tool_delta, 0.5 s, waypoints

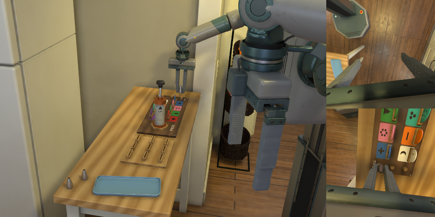R 109 684 1689, 0 100 -1, -98 0 20, 21. L 154 333 520, 0 100 0, 12 0 -99, 128. Base. Camera 1548, 1 42 91, 100 -3 0

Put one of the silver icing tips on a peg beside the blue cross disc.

R493496515500499500479 L500500500 B500500500
